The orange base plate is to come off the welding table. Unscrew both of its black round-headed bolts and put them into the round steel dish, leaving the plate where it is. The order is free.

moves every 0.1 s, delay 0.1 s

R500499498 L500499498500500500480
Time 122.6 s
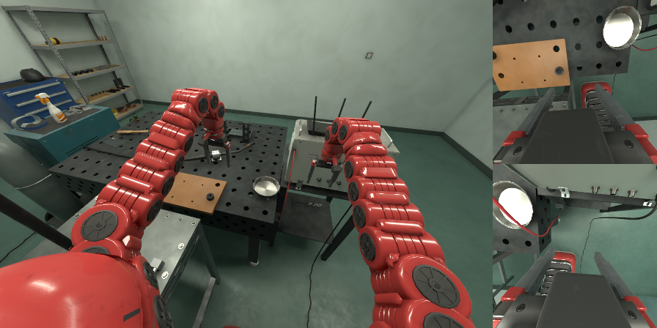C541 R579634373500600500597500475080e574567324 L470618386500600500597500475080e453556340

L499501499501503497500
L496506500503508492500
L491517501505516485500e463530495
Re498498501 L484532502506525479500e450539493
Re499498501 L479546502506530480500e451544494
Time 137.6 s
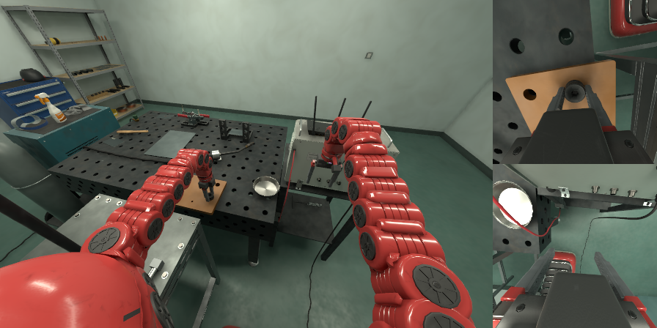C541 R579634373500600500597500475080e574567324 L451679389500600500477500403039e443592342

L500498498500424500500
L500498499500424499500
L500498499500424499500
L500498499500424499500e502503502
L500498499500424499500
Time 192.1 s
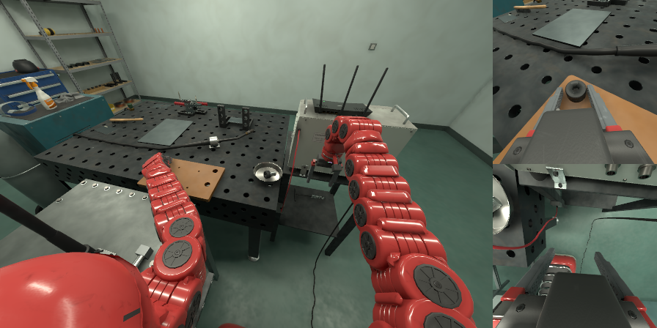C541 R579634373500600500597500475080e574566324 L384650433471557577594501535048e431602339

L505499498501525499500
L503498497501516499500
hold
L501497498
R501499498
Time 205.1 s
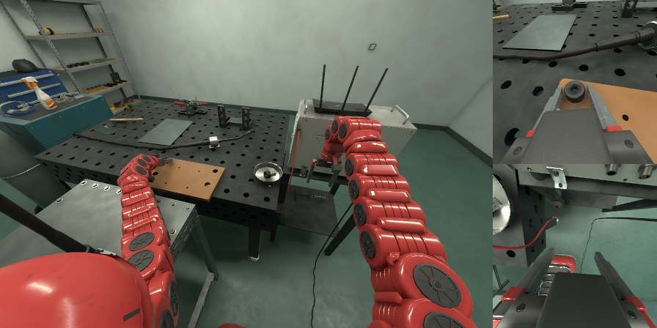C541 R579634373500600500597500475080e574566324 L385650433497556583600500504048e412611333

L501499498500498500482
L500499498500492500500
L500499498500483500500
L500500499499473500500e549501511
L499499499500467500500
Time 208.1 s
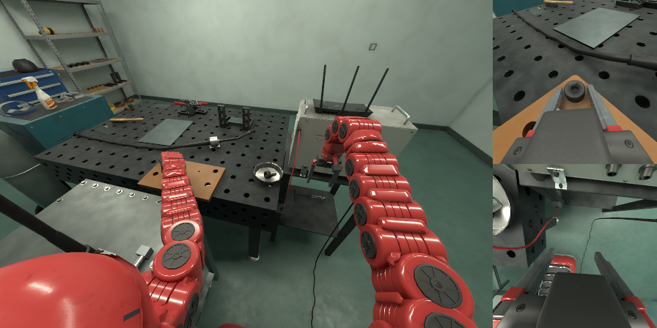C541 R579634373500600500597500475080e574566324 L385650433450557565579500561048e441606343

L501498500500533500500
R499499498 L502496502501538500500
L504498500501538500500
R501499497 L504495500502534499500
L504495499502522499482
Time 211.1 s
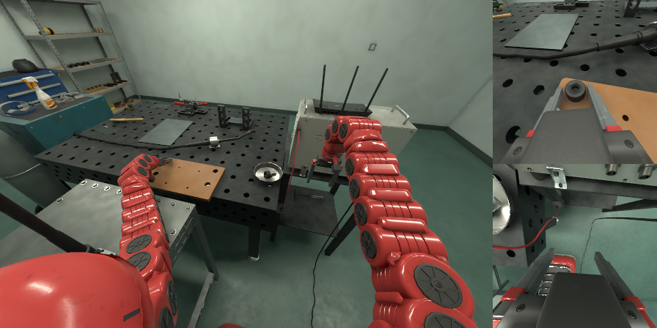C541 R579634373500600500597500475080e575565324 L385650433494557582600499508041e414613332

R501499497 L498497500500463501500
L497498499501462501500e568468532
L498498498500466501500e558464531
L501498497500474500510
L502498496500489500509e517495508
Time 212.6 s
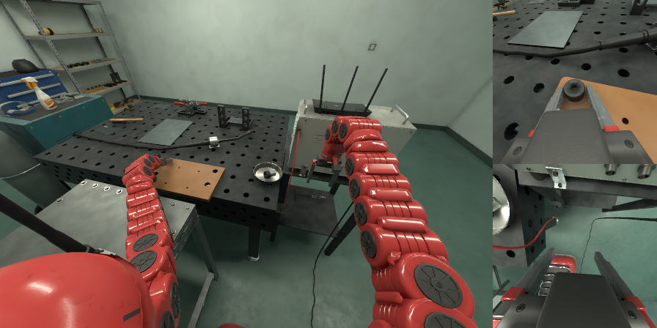C541 R579634374500600500597500475080e574565324 L385651433492558581600501509040e414613333

L500496499501471500500
L498496499501464500500
L497496498501461500500e565475529
L498496497501465500500e558467530
L501496497500472500510e542475524
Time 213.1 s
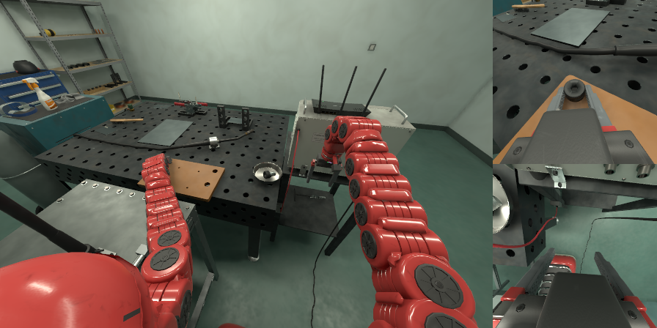C541 R579634374500600500597500475080e574565325 L384651434469557576593500538039e430612339

R498499499 L501495496500487500509
L503496497500503500500
L502496498500516501500
R501499497 L501497498500525500500
L500496499500531501500e453521477
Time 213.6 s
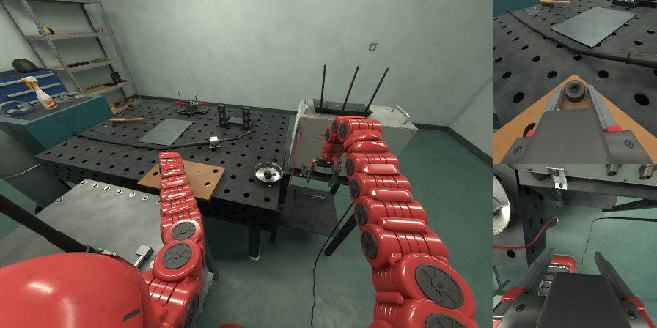C541 R579634373500600500597500475080e575565323 L385650433451557566581500559048e440605342

L501498500501535500500e439527477
L504498501501536500500
L505499499501533499500
L504495499502524499482
L502495499501509499500
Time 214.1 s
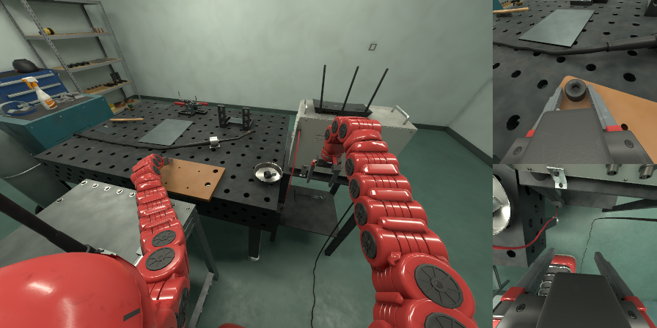C541 R579634373500600500597500475080e574565324 L385651433484558580598501518048e420612334

R501499498 L501496499501492499500
L501498499500477499500
R501499497 L499498498500468500500
L497497498501466500500e561475524
L497498497500467500500e556467527
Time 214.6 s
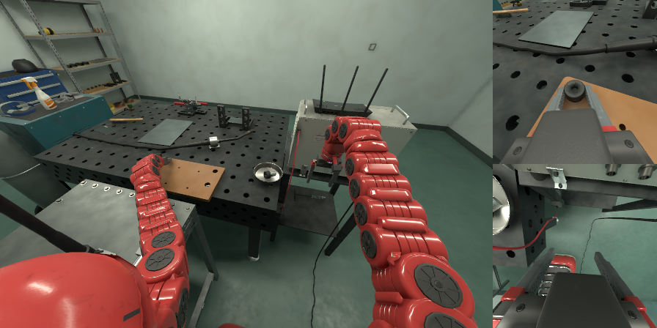C541 R579634374500600500597500475080e574565324 L385650433478557579596500527039e424612335

L501498496500471500500e545480521
L501498496500475500510
R498497498 L501497497500487500509
L501496498500501500500e499499503
R501498497 L500496498500515500500e484500491
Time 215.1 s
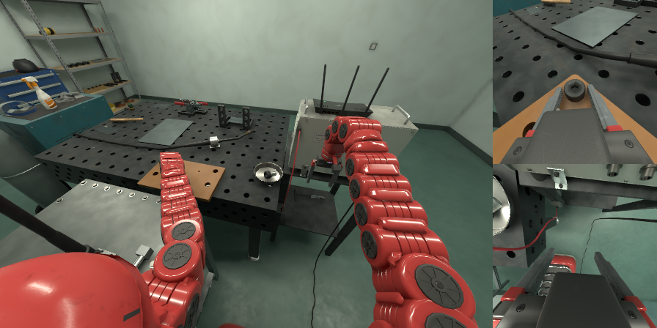C541 R579634373500600500597500475080e574565323 L385651433450557565579500561048e441606343

L501498498500524500500e470512482
L500498500500531500500e453521477
R499499498 L501499500500535500500
L503496501501537500500
R500499497 L505498499501534499500
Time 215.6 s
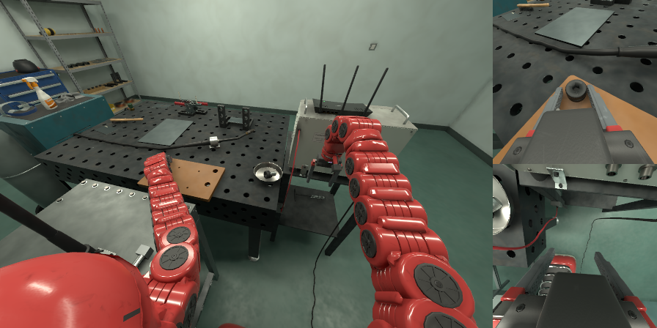C541 R579634374500600500597500475080e574565324 L384650433469558576593501537048e429610337

L504495499502527499500
L502494498502517500500
R501499498
L502498498501504500500
hold
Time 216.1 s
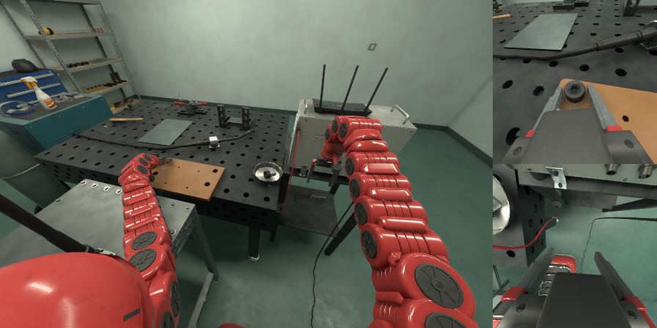C541 R579633373500600500597500475080e574565324 L385649433496557582600501505048e413611333

L501499499500501499500
hold
L501498498
R501499498 L501497498500500500482
L501498499500494500500
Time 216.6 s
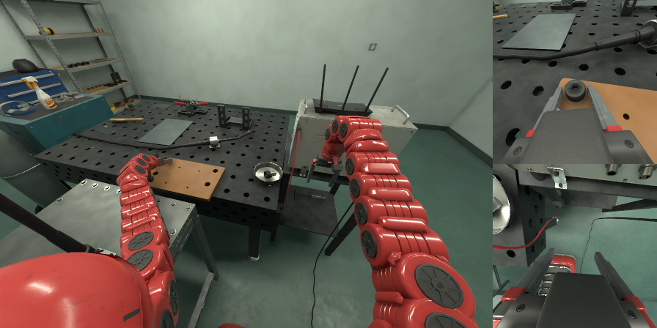C541 R579633373500600500597500475080e574565324 L385650433497557582600500503048e412610333

R500499498 L501498499500487500500
L500500499500477500500
L499499500500470500500e554495514
R501499497 L499499500500466500500e562482521
L498499499500465500500e563468527
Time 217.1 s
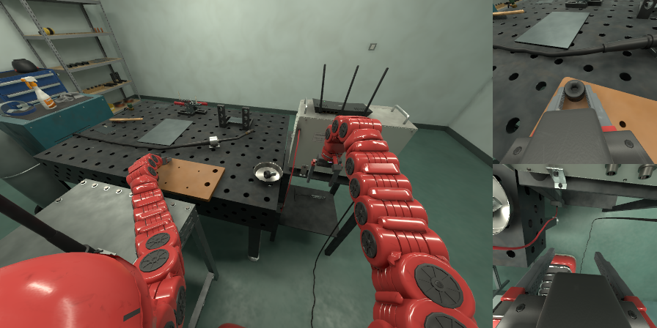C541 R579633373500600500597500475080e574565324 L385649433482557580597500523039e421613334

L500499498500468500500e554470526
L501498497500473500500
R497498499 L501498497500482500510
R498497497 L501498497500496500509e504505503
L501498498500510500500e487508493
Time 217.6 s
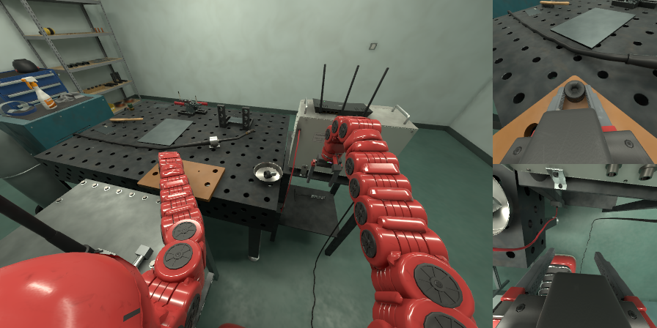C541 R579634373500600500597500475080e574565323 L385650432450557565580500561039e441605342

R501499497 L501498499500523500500e470514482
L501498500500531500500
R499499499 L500496501501536500500
L503498500501538500500
L504496500502535499500
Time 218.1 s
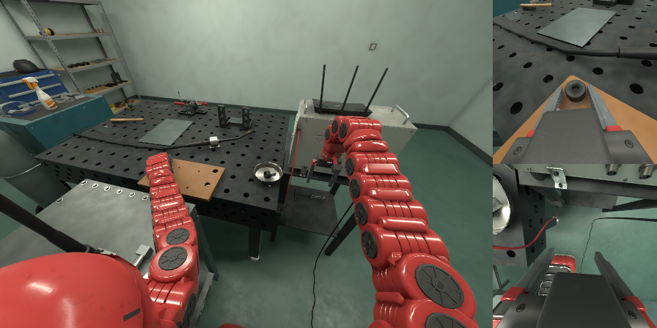C541 R579634373500600500597500475080e574565324 L384650433468558575592501539048e429611337

L504494499502528499482
L502494499502512500500
L501494499501496500500
R500499498 L500497499500480500500
L499497499500469500500e555494515
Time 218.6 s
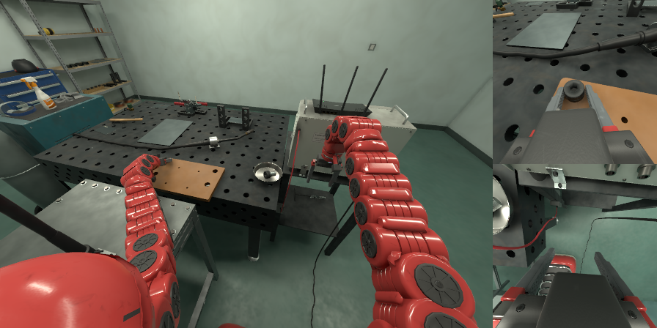C541 R579634374500600500597500475080e574565324 L385650433491557582599500510040e415613333

L498497499501464500500e565478524
L498497498501463500500e565466531
R499501500 L500497497500468500500e552470527
L502497496500475500510
L502497496500488500509e516498509
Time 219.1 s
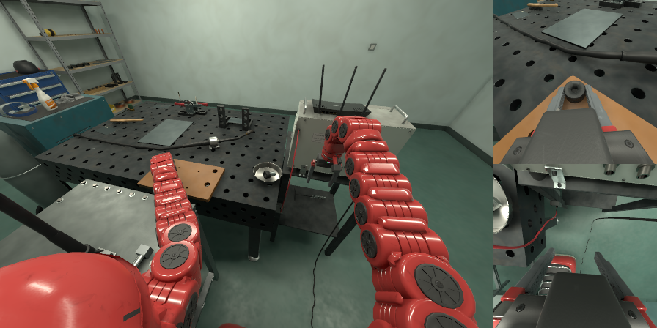C541 R579634374500600500597500475080e573565324 L384650434457557570585500553039e436606341

R500498496 L501497496500502500500e498505498
R501498496 L501497497500517500500
L500497498500528501500
R499499499 L501498501500535501500
L502500500500539500500
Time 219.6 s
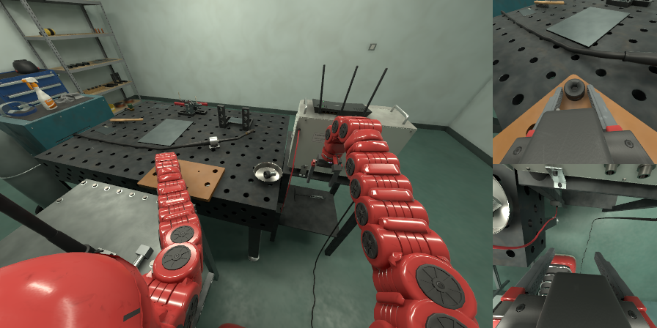C541 R579634373500600500597500475080e574565324 L384649433458557570586500551048e435610340

L505497501501538499500
L504495499502533499482
L503494499502519499500
L501495498501502500500
R500499498 L501496499501485500500
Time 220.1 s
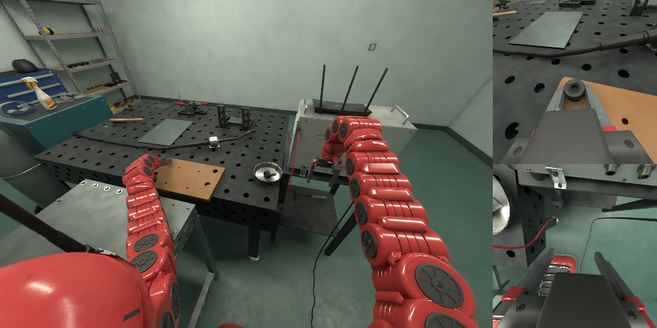C541 R579634374500600500597500475080e574565324 L385651433492557582600500509039e414613333

L501496499501472500500
L499495499501464500500
L497495498501461500500e568471529
L499495498501465500500e561464531
L501495497500471500510e544474525
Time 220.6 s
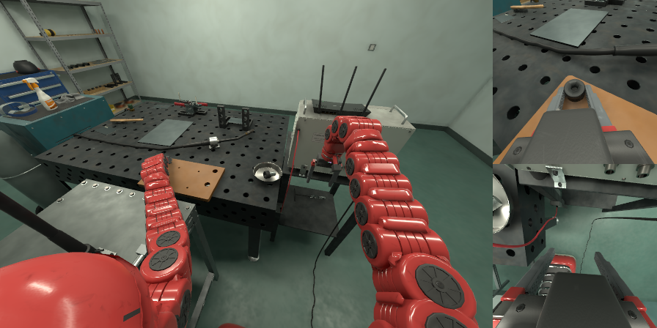C541 R579633374500600500597500475080e574565325 L384651434466557574591500542039e429612339

L502495496500484500509
R498498497 L502495496500500500500
L501495497501515500500e484505489
R502499496 L500495498500526500500e463515480
L502499501500534500500e446525475
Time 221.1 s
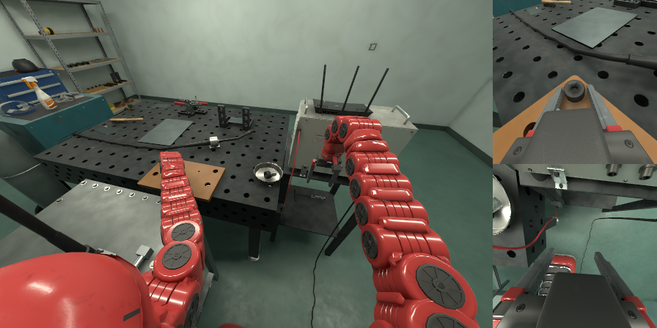C541 R579634373500600500597500475080e574565324 L385650433452557567581500558048e440606342

L502498503501539500500
R499499498 L504500500501538500500
L504495499502534499500
L504493499502525500500
L503493499502516500500
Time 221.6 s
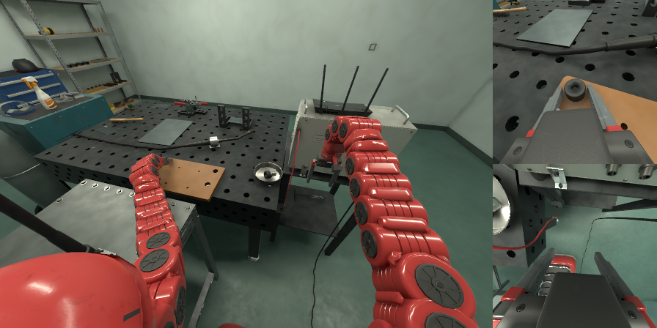C541 R579634373500600500597500475080e575565324 L385651433486558580599501517048e419613334

R501499498 L503495499501508500500
hold
hold
hold
R500499498
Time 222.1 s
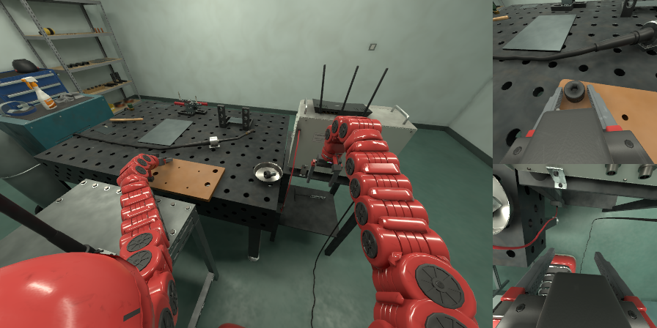C541 R579634373500600500597500475080e574565324 L385649433497557582600501503048e412611333

L501498499
L501498499500496500482
L500499498500490500500
L500499498500481500500
L500498499500472500500
L499497500500465500500
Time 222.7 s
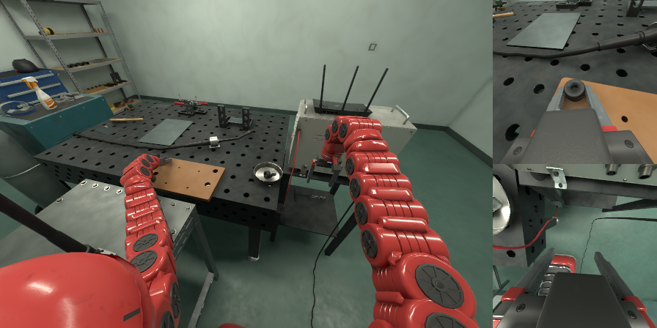C541 R579634373500600500597500475080e574565324 L385650433490557582599500512040e416613332

L498497500501463500500e566473529
L498497499501464500500e562463531
L501497497500470500500
R498499499 L502497496500480500510e526494515
Re499504501 L502497496500495500509e507502504
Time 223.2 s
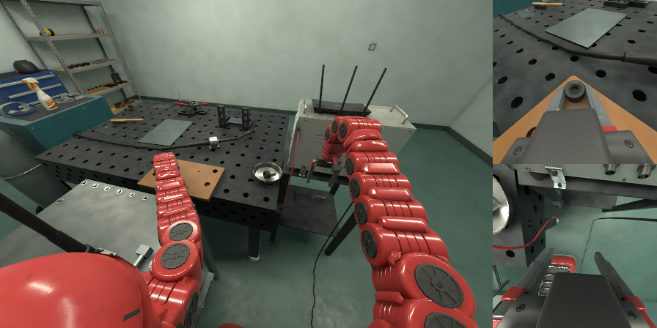C541 R579634374500600500597500475080e573565324 L384650433454557568583500556039e438605342

R501497495 L501497498500511500500e486509493
L499496498500523500500
L501497500500532500500
L502497501501538500500
L504499501501540499500
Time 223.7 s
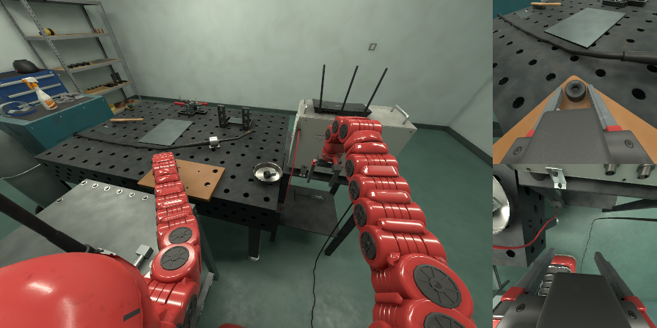C541 R579634373500600500597500475080e574566324 L384650433460558572588501548048e433611338

L504496500502536499500
L503494499502526499482
L503494499502510500500
R501499498 L502494499501494500500
L501496499500478500500
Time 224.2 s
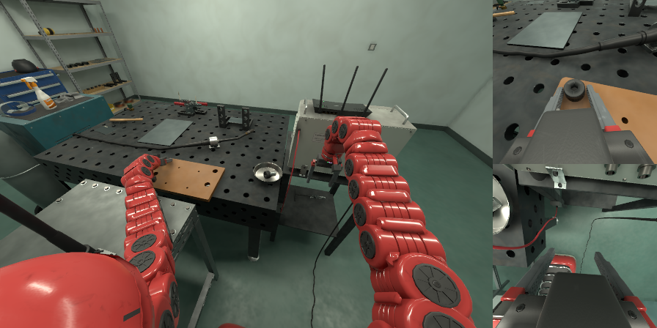C541 R579634373500600500597500475080e574566324 L385650433492557582600500509039e414613333

R501499497 L499496499500468500500
L498496499501462500500
L498496498501462500500e564471530
L500496497501468500500e553469528
L501496497500477500510
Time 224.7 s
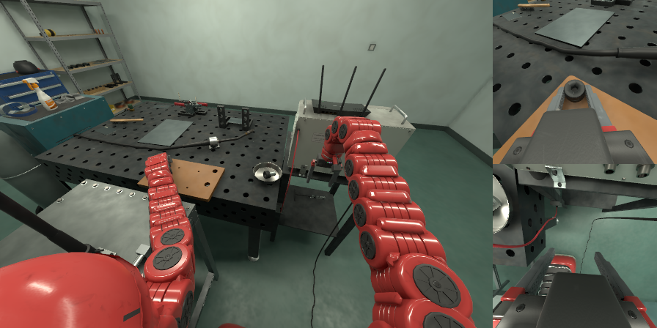C541 R579634374500600500597500475080e573566325 L384650434461557572588500547039e432610340

L502496497500493500509
R499497496 L502496497500508500500e498486499
R501497496 L502496498500520500500e484485492
L501497498500526500500e472497485
R500500499 L500496500501531500500e456513482
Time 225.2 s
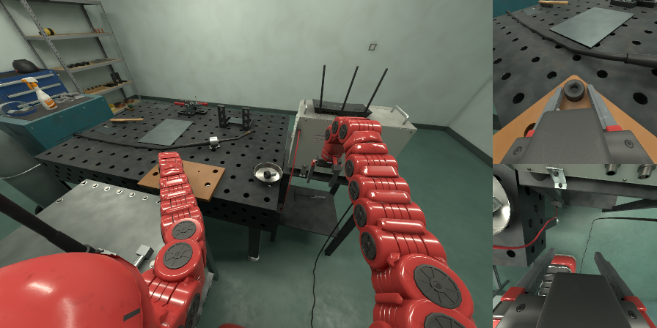C541 R579634373500600500597500475080e574567324 L385650433455557568583500555048e439604342

L500497501501535500500e441524478
L503497500501535500500
R500498497 L505498499501532500500
L505496499501521499482
L503498497501506499500
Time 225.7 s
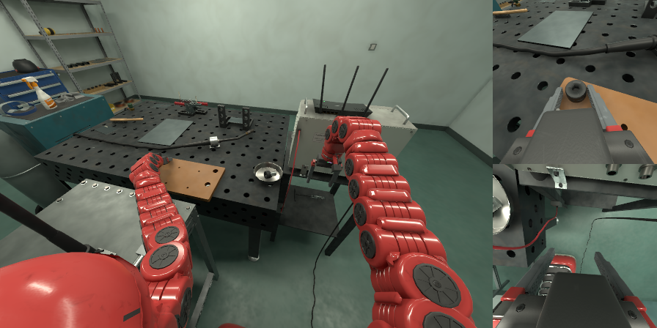C541 R579634373500600500597500475080e574566324 L385650433486557581599501517048e421609335

R501500498 L502497498501489499500
L500498498500475500500
L499497497500467500500e561478520
L498498496500466500500e559465526
R499500500 L500498496500469500500e549475522
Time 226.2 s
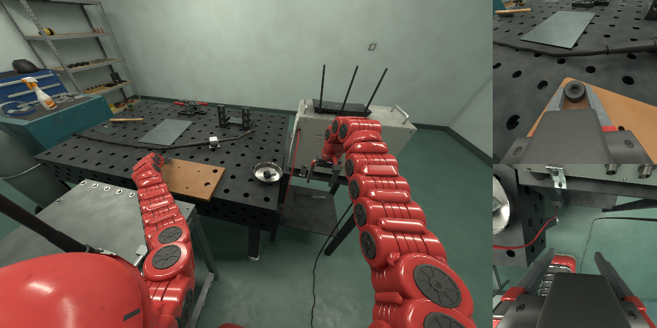C541 R579634374500600500597500475080e574566324 L384650434476557578596500529040e426607338

R498499500 L502498496500474500500e536496515
L502498496499477500510e523513513
L502498496500487500509e512509509
L501498497500501500500e498498503
L501497498501514500500e487497492
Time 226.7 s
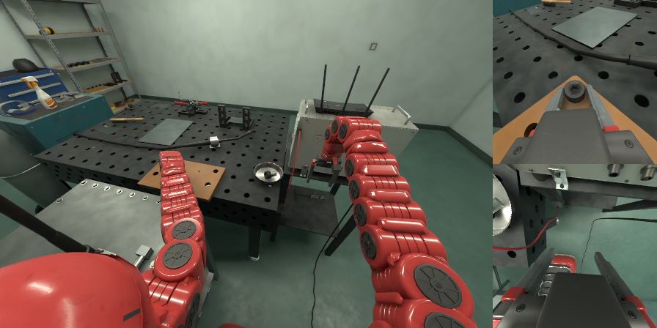C541 R579634373500600500597500475080e575566323 L385650433450558564579500562049e442604343

R501500498 L500498498500522500500
R499500499 L499498499501526500500e463520479
L500497500501531501500
L504499500501535500500
R500499498 L505497500501534500500
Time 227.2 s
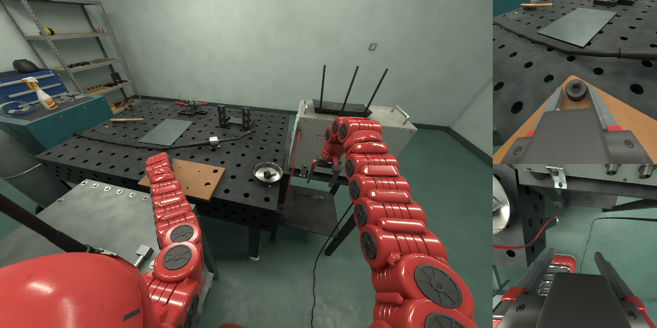C541 R579634373500600500597500475080e574566324 L384650433467558575592500540048e432608338

L505498499501531499500
L504496498501522499500
hold
R500499498 L502497497
R501499498
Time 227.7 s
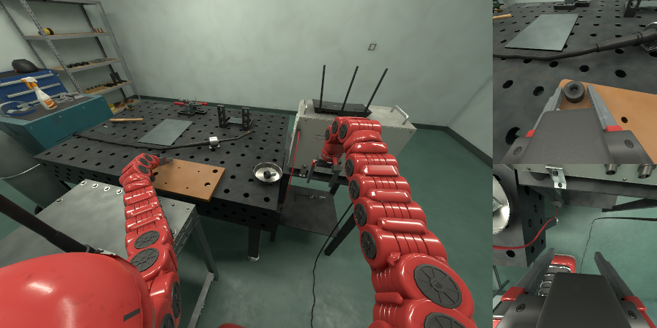C541 R579634373500600500597500475080e574566324 L385649433495557582600500505048e414610333

L502498499
hold
R500499498 L501499499500498500482
L500499499500492500500
L500499499500483500500
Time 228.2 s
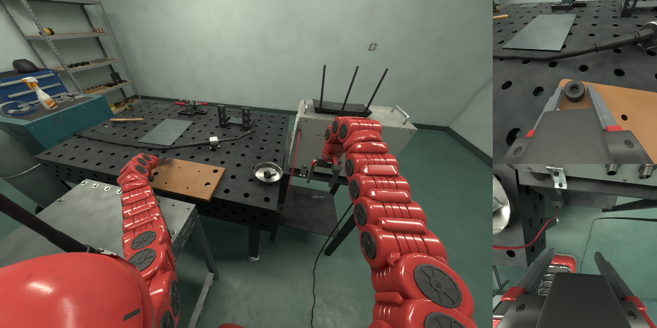C541 R579634373500600500597500475080e574566324 L386649433497557582600500504048e413610333

L500499499500473500500
L499498499500467500500
L498498499501466500500e563474525
R500499499 L499499498500467500500e558466528
L501498497500471500500e545480522
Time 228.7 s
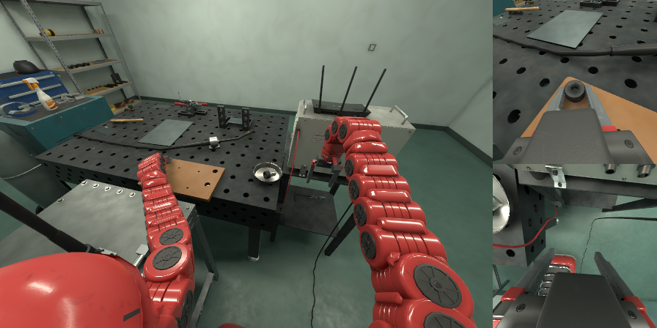C541 R579634374500600500597500475080e573566325 L384650434470557576593500537039e428609339

L501498497500476500510
L501498497500487500509
L501496499501501500500e500494503
R501499496 L501496497500514500500e489485495
L502498498500523500500e478492488
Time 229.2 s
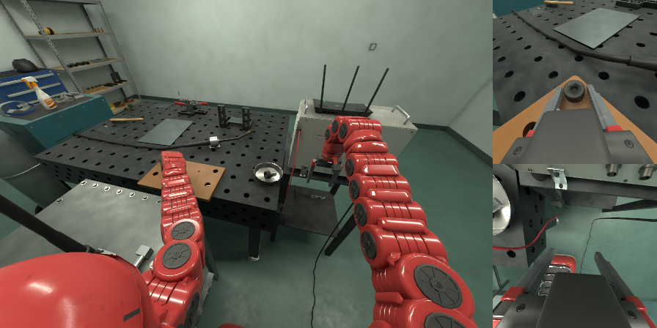C541 R579634373500600500597500475080e574566324 L385650433450557565579500561048e441605343

R499500499 L499497499500527500500e466503483
L499497500501532500500e449522479
L501496500501536500500e439520481
L504498500501535500500
L506497499501529499482
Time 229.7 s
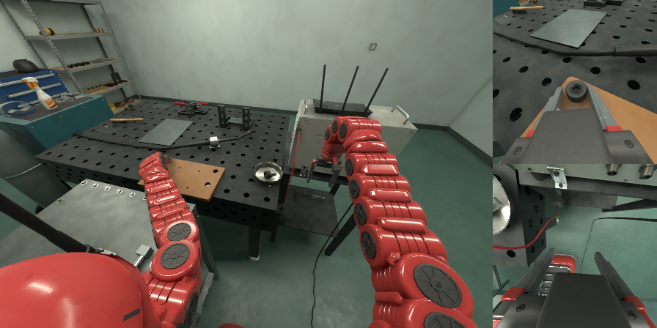C541 R579634373500600500597500475080e574566324 L384650433475557578595501530048e428606337

L503495499502514499500
L502496498501498499500
L501497498501481500500
R501499497 L500497498500471500500e554486516
R500499497 L498497497500467500500e558470524
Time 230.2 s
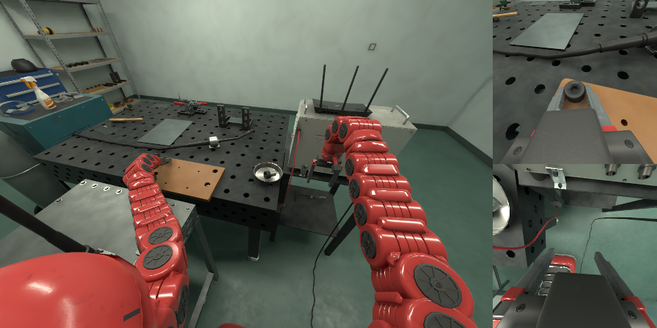C541 R579634373500600500597500475080e575565323 L385650433487557581599500515039e420609334

L498497496500470500500e548465522
R499500500 L501497496500474500500e540480517
L501497497500477500500e528508512
L501497496500478500510
L501497497500488500509e509515507
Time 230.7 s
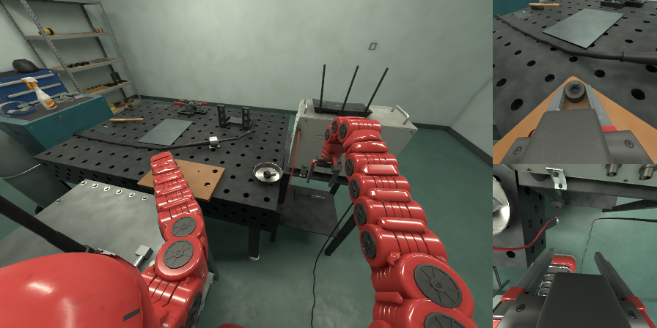C541 R579634373500600500597500475080e574566323 L384650433457557570585500553039e439600342

R501498496 L501497498501502500500
L500497498501515500500e486491493
L501498498501523500500
R499500498 L500498499501527500500e464516482
R500499498 L500498500501532501500e450525479
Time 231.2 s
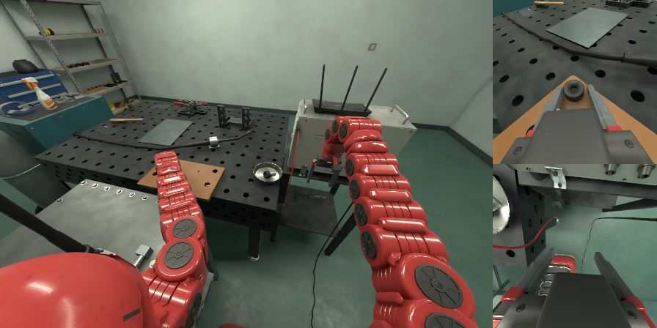C541 R579634373500600500597500475080e574566324 L385649433455557569584500555048e438602342

L502497501501535500500e440519482
R501499498 L505498499501534500500
L506497499501529499482
L504496498501514500500
L502498498501498500500
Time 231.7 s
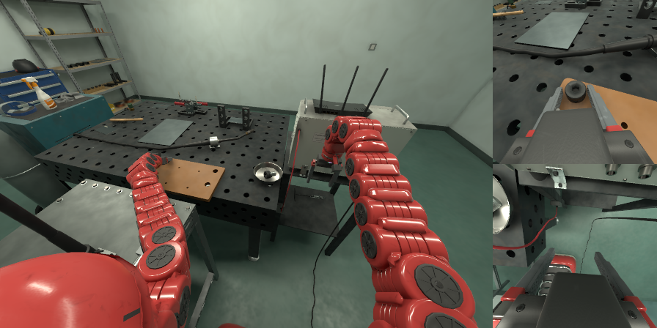C541 R579634373500600500597500475080e574565324 L385649433489557581599500514048e419609335

R501499498 L501497499501481500500e538494510
R501499497 L499497498501471500500e556479517
L497497497501468500500e558464525
R499500499 L499497496500470500500e550462524
L501497496499474500500e538483516
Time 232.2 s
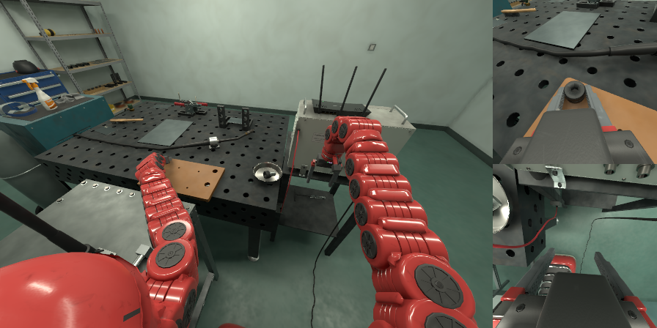C541 R579634374500600500597500475080e574566324 L384650434472556578594500534039e429604339

L502497496499477500500e529509512
L502497495499479500510e521522510
L501497496500488500509e510515506
R502498496 L501497498501501501500e499497502
L500498498501514500500e487484494
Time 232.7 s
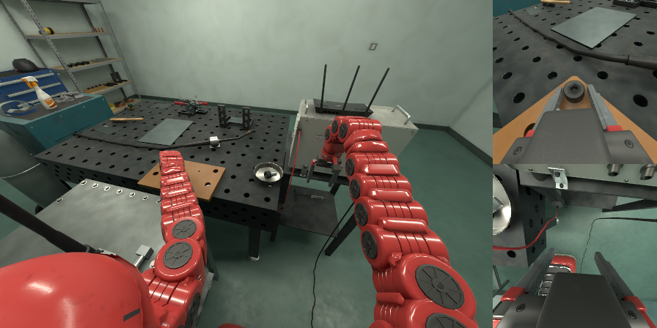C541 R579634373500600500597500475080e575565323 L385649433451558566580500560049e442603343

L500499498500523500500e476493488
R499499498 L499498498500527500500e465512481
L500497499501532501500e451529478
L503498500501536500500e440526480
R501499498 L506497500501535500500
